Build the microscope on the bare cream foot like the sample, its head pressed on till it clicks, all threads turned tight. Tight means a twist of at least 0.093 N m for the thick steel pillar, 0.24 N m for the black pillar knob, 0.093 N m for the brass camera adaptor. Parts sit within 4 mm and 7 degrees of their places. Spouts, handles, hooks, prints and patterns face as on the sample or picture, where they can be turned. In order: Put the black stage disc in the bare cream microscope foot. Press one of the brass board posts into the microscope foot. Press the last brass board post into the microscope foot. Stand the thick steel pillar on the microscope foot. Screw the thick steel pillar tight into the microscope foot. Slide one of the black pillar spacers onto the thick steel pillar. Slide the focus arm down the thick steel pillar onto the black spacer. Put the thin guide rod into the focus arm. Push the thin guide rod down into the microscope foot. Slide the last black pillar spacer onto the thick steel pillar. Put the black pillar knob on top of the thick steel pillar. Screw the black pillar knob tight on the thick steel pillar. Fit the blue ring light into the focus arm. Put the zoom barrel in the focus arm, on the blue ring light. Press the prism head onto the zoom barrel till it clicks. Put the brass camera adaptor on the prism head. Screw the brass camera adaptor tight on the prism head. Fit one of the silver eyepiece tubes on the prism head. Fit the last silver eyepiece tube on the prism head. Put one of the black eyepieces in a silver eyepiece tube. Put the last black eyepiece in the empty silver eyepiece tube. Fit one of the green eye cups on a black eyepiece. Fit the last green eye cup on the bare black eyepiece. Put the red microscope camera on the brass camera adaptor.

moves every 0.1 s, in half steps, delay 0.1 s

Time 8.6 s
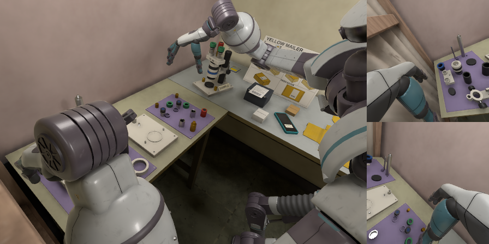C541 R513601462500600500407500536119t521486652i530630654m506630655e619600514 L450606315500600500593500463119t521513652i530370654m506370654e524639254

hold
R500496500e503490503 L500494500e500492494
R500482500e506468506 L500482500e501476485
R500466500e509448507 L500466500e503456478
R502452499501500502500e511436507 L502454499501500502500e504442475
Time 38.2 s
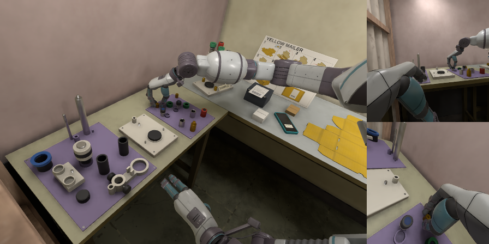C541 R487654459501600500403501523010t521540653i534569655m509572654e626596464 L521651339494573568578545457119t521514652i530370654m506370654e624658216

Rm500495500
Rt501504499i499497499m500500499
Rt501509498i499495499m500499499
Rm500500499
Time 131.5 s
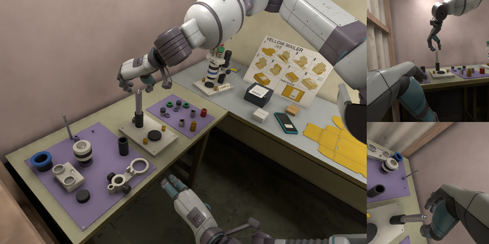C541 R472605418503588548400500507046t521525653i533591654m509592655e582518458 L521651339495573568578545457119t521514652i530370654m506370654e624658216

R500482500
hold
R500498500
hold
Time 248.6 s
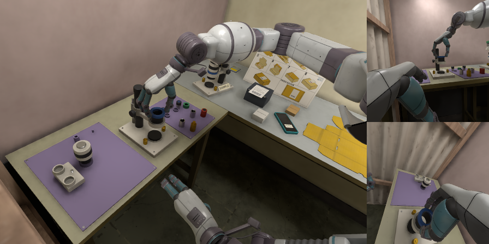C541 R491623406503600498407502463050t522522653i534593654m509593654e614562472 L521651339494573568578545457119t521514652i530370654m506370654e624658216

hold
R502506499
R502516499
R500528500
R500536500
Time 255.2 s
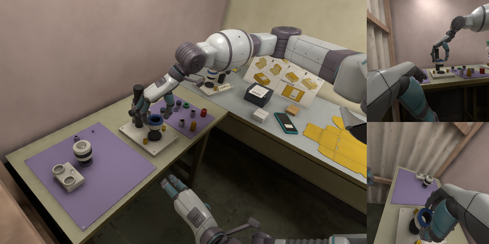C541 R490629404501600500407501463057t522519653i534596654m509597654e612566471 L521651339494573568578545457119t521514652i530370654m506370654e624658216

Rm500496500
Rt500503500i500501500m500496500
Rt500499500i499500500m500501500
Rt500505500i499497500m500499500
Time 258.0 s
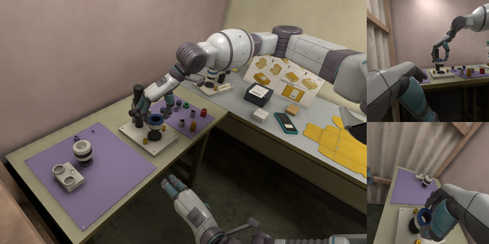C541 R491629405501600499407500464054t522522653i534597655m509596655e613565471 L521651339494573568578545457119t521514652i530370654m506370654e624658216

R500494500t500495500i500505500m500505500
R502486499t500492500i499508500m500508500
R500476500500498500500m500506500
R500472500i499502500m500502500
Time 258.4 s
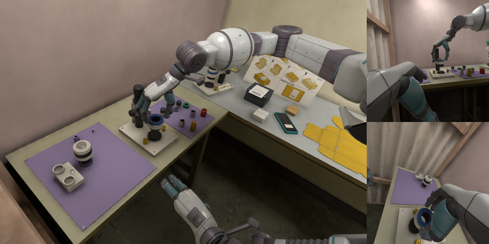C541 R491627405501600499407501464067t522515653i534604655m509603655e613564471 L521651339494573568578545457119t521514652i530370654m506370654e624658216

R500476500500498500500i500499500
R500486500i500498500
Rt499500500
hold
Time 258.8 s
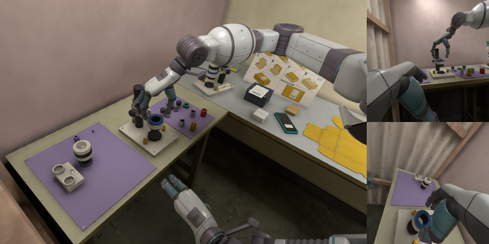C541 R491623405501600499407501463068t522514653i534603655m509603655e613563472 L521651339494573568578545457119t521514652i530370654m506370654e624658216

R500500500
hold
R500498500t500502500i500498500m500498500
R500486500500498500500t500505500i500495500m500494500
R498472501500494500500t500509500i500492500m500491500
R491452505501488502500t500505500i500495500m500495500
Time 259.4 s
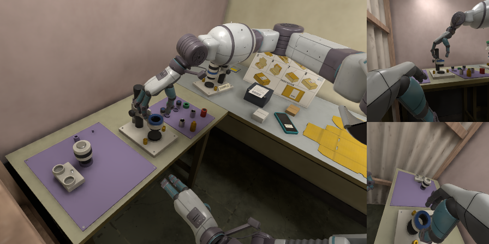C541 R491621405501600499408501462062t521516653i533599655m509599655e613562472 L521651339494573568578545457119t521514652i530370654m506370654e624658216

R483438512502482499500t500504500i500495500m500494500e487476500
R470426523502474499500t500503500i500495500e473472497
R456424530500466500500e457476492
R443436537500466500500t500503500e445484488
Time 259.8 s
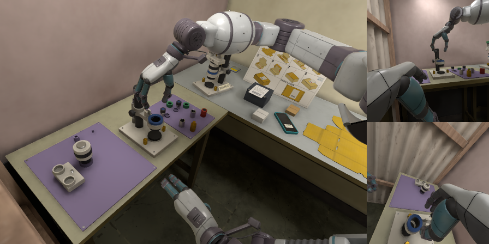C541 R486608408501600500415501448049t521522653i533592655m509592655e608557471 L521651339494573568578545457119t521514652i530370654m506370654e624658216

R441448542500472500500m500498499
R446466538502484499500t500500501m500499500
R456480532502492499500t500501500i500499500
R471496521i501500500
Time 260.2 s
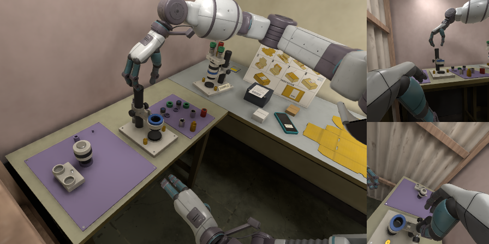C541 R475599417501600500425501434046t521524654i533591655m509590654e597556469 L521651339494573568578545457119t521514652i530370654m506370654e624658216

R483508512i500501500
R493510505i500501500
hold
hold
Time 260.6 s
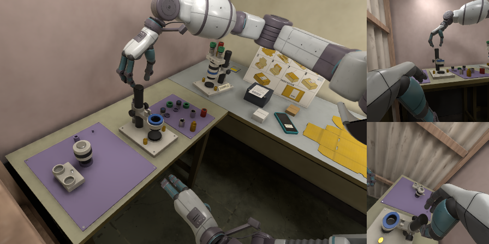C541 R472599419501600500425501433045t521525653i534591655m509591655e596557468 L521651339494573568578545457119t521514652i530370654m506370654e624658216

hold
R500512500
R500522500
R500534500
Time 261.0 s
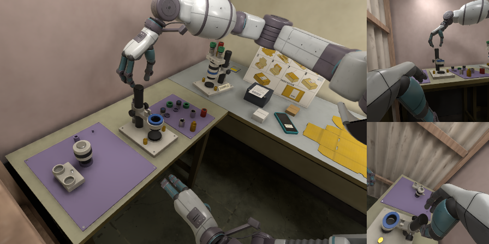C541 R472601419501600501425501433045t521525653i534591655m509591655e596558468 L521651338494573568578545457119t521514652i530370654m506370654e624658216

R500536500e504508501
R500530500
R498514501
R500506500
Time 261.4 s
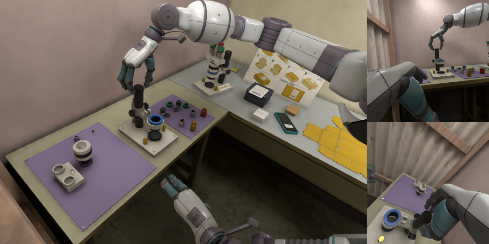C541 R472607419501600501425501433045t521525653i534591655m509591655e596559468 L521651339494573568578545457119t521514652i530370654m506370654e624658216

hold
hold
hold
R497500499t500503500i500497500m500496500
Rt500505500i500495500m500494500
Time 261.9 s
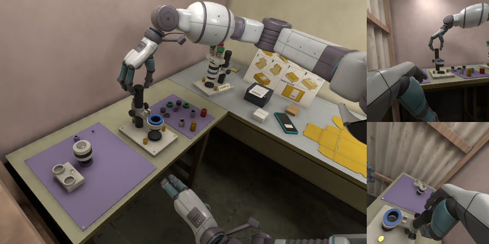C541 R472607419501600501425501433044t521525653i534591655m509590655e596559468 L521651339494573568578545457119t521514652i530370654m506370654e624658216

Ri500495500
R500500500500502500500t500504500i500495500m500494500
Rt500504500i500495500m500494500
R500500500500502500500i500495500m500494500
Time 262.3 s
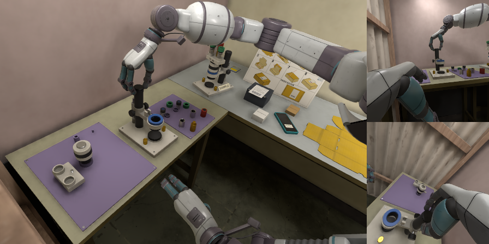C541 R471608419501600501425501434032t522530653i534584655m509582655e596559468 L521651339494573568578545457119t521514652i530370654m506370654e624658216

Rt500504500i500495500m500499500
R500500500500502500500t500505499i500498499m500497498
Rt501516496i499493498m499492497
R500500500500506500500t502524493i498489497m499488495
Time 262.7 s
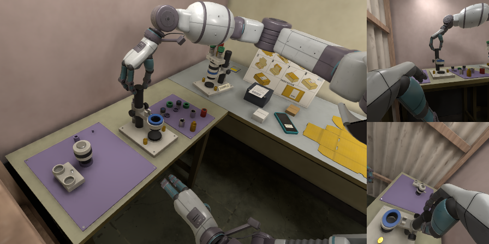C541 R471608419501600501424501435029t521532653i534583654m509581654e596559468 L521651339494573568578545457119t521514652i530370654m506370654e624658216

R500500500500526500500t502518495i499491498m499491497
R500498500500548500500t502519495i499490497m500490496
R500498500500564500500t503521494i498489497m500489496
R500498500501568502500t506524494i498489497m499488496e517478507
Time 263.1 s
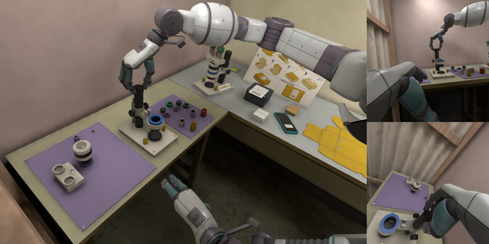C541 R471608419501600500408501460025t516534652i534580654m509580654e600558469 L521651339494573568578545457119t521514652i530370654m506370654e624658216

R500498500501546502500t509527492i498489497m499486495
Rt513527492i498490497
Rt516527492m499485494
Rt517527492
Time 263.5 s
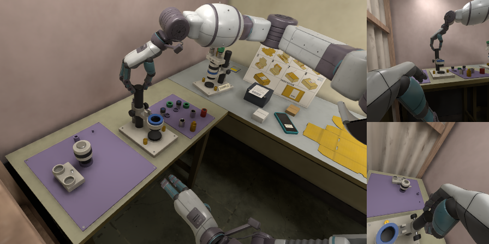C541 R471608419501600500402501478024t513535652i534578654m510580655e601556470 L521651339494573568578545457119t521514652i530370654m506370654e624658216

Rt513520495i498493498m499488496
R501498502500504500500t504507499i499498499m499496499
Rt499500500i500501500m500501500
R501498502500506500500t500499500
hold
R500498500t501499500i500501500m500500499
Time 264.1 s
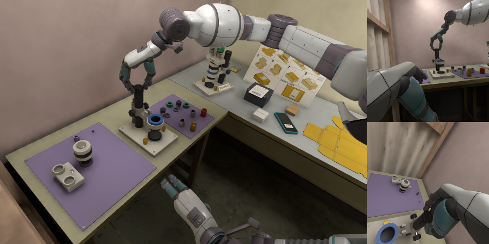C541 R471608419500600500402500480028t511533652i535580654m510583655e602556470 L521651339494573568578545457119t521514652i530370654m506370654e624658216

R500496500t501497500i500503500m500502500
R500490500t504493500i499507500m500508499
R500482500t507490501i499512500m499510500
R500472500499498498500t507494501i499509500
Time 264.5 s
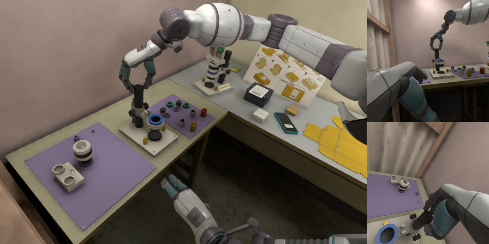C541 R471606419500600500402500480037t514528652i534585654m510587654e601555470 L521651339494573568578545457119t521514652i530370654m506370654e624658216

R500466500t505497501i500505500m499503500
R500470500t503500500
R500482500
R500492500
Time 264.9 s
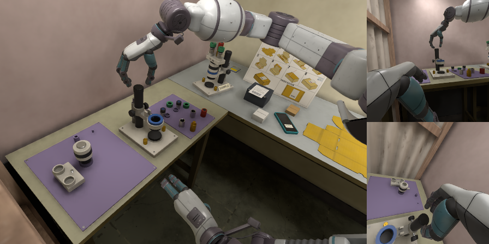C541 R471600419501600500402501480048t520524653i534592654m509592654e601553470 L521651339494573568578545457119t521514652i530370654m506370654e624658216

Rt501500500
hold
hold
R495488493t500496500i500504500m500504500
R490480484t500492500i500507500m500508500
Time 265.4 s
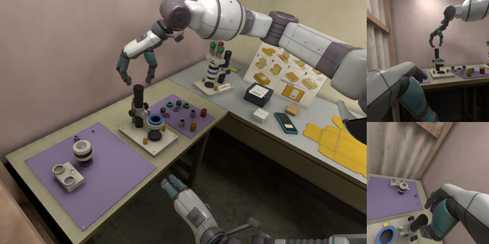C541 R471599419501600500402501480049t521523653i534593654m509593654e600553469 L521651339494573568578545457119t521514652i530370654m506370654e624658216

R477482466500502500500t500489500i500510500m500511500e469486490
R465498449502504499500
R450514431502506499500
R444528418500508500500
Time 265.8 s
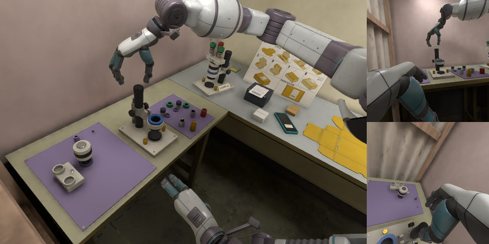C541 R466597411501600500402501482068t521513653i534602654m509603654e590552466 L521651339494573568578545457119t521514652i530370654m506370654e624657216

R440534413501508502500e417510461
R440536413501510502500e418508459
R442536412501510502500e418512454
R440536413501510502500e418516448
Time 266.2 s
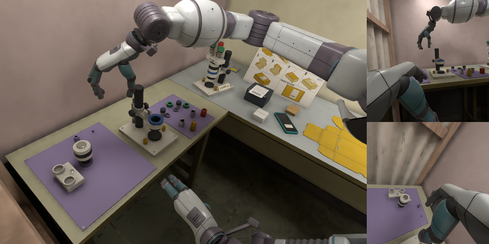C541 R451605391501600500401501489070t521513653i534603654m509604654e572554458 L521651339494573568578545457119t521514652i530370654m506370654e624658217

R440542415501508502500e421518445
R444550418500508500500e424522442
R451554428500508500500e437528446
R458554441501506502500e449528452
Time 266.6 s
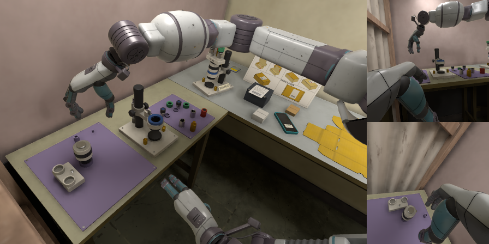C541 R440613376502600500400502494070t521513653i534603654m509604654e556559446 L521651339494573568578545457119t521514652i530370654m506370654e624658216

R470556457e464528464
R482550472
R491538486
R496528495
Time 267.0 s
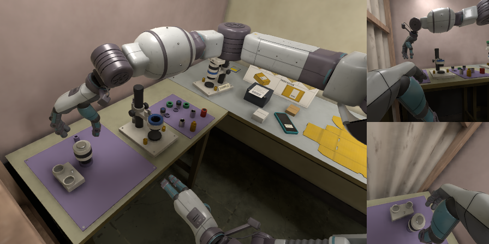C541 R434624368501600501400501496070t521513653i534603654m509604654e550564441 L521651339494573568578545457119t521514652i530370654m506370654e624658216

R500516500
hold
hold
R500510500500502500500
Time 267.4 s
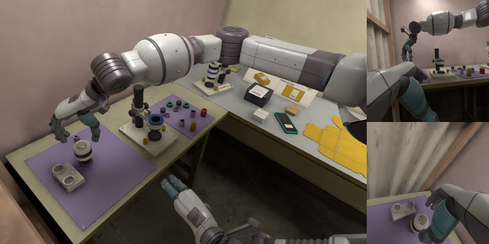C541 R434627368501600501400501496070t521513653i534603654m509604654e550565440 L521651339494573568578545457119t521514652i530370654m506370654e624658216

R500524500
R500538500498500501500
R500544500498500501500e504518501
R501542502
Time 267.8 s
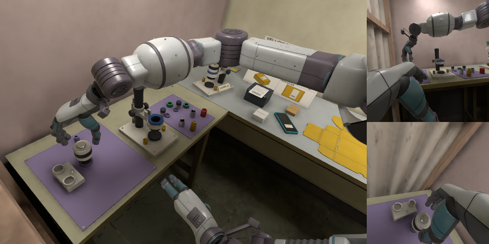C541 R434633368501600500400501497070t521513653i534603654m509604654e550569440 L521651338494573568578545457119t521514652i530370654m506370654e624658216

R500534500
R500526500
R500516500
R500506500
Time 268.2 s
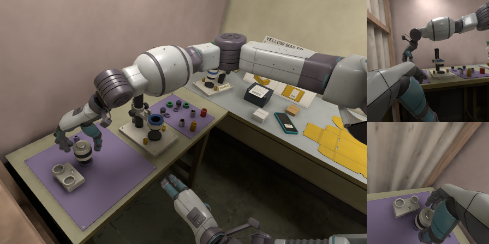C541 R434639368501600500400501497070t521513653i534603654m509604654e550572440 L521651339494573568578545457119t521514652i530370654m506370654e624658216

hold
hold
hold
Rt500505500i499496500m500497500
Rt500507500i499494500m500495500
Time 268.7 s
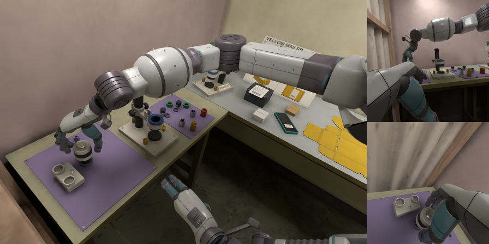C541 R434640368501600500400501497066t521514653i534601654m509602654e550572440 L521651339494573568578545457119t521514652i530370654m506370654e624658216

hold
Rt500505500i500495500m500495500
Rt500504500i500495500m500495500
Rm500495500
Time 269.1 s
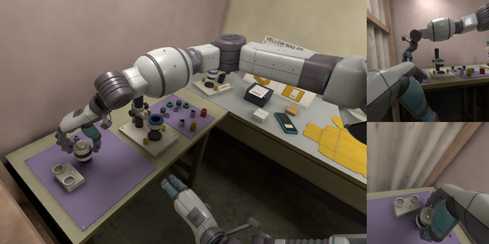C541 R434640368501600500400501497055t521520653i533595654m509597654e550572440 L521651339494573568578545457119t521514652i530370654m506370654e624658216

Rt500503500i500496500m500495500
Rt500503500i500496500m500495500
Rt500504500i500501500m500495500
Rt500504500m500501500
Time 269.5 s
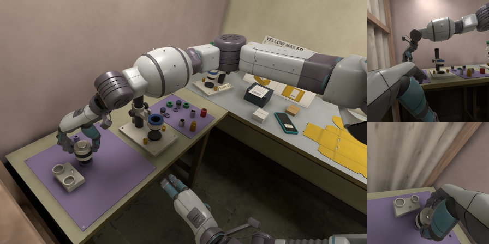C541 R434640368501600500400501497048t521523653i533592654m509592655e550572440 L521651339494573568578545457119t521514652i530370654m506370654e624658216

Ri500499500m500498499
Rt501512498i500493499m500493498
Rt501520496i499488499m500488497
Rt502522495i499489498m500488496
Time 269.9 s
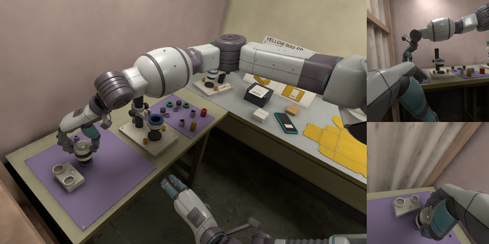C541 R434640368501600500400501497045t521526653i534591654m509591654e550572440 L521651339494573568578545457119t521514652i530370654m506370654e624658216

R500492500t502522495i499488498m500487496
R500480500t502522495
R503460503
R508442506m499487497e507468513
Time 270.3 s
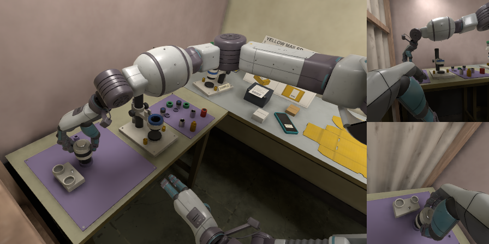C541 R434636368501600500400501497044t521526653i534590654m509591654e551570440 L521651339495573568578545457119t521514652i530370654m506370654e624658216

R524428515e520460527
R544424529e535460541
R564432543e552466552
R575442552e567470559
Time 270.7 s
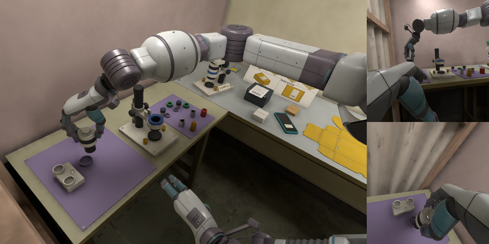C541 R442622373500600500400500497044t521526653i534590654m509590654e558563448 L521651338495573568578545457119t521514652i530370654m506370654e624658216

R581452556498500501500e579476561
R586462557e584480559
R586466559e588480556
R587468561e590484551
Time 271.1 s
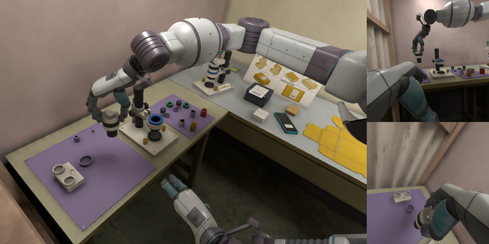C541 R460613384499600499400499497044t521526653i534590654m509590654e576558460 L521651339495573568578545457119t521514652i530370654m506370654e624658216

R589470560e596484549
R589472560e598482544
R584474557e599484540
R578474553e594486533
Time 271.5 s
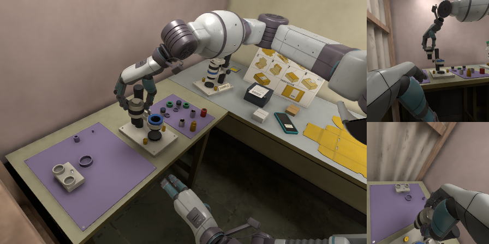C541 R480606398499600499400499497044t521526653i534590654m509590654e596555468 L521651339495573568578545457119t521514652i530370654m506370654e624658216

R566488544e581492525
R553500536e568496519
R534514524e541502509
R515518514500502500500e523504505
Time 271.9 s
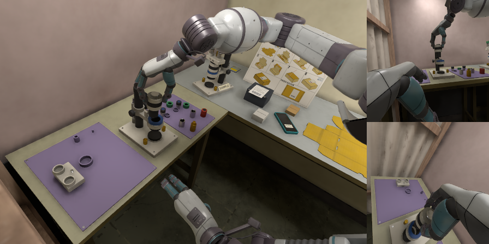C541 R490607404499600499400499497044t521526653i534590654m508590654e611554472 L521651339494573568578545457119t521514652i530370654m506370654e624658216

R503516503
hold
hold
R502498499
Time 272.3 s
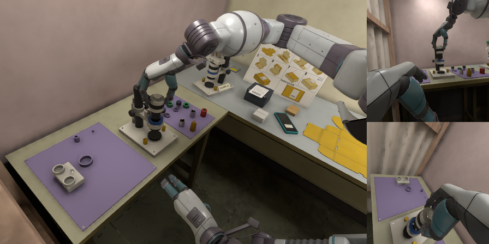C541 R490609404499600499400499498044t521526653i534590654m508590654e612555472 L521651339495573568578545457119t521514652i530370654m506370654e624658216

hold
R500504500501500497500
R497510499501500496500
R497514499
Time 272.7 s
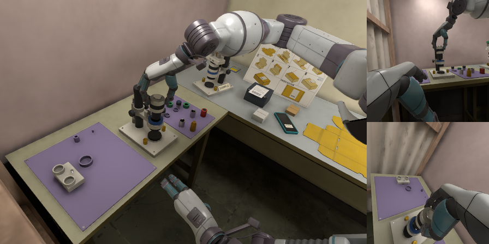C541 R490610404501600499400501498044t521526653i534590654m508590654e611555472 L521651339494573568578545457119t521514652i530370654m506370654e624658216

R499512498
R500508500
R500506500
R500506500
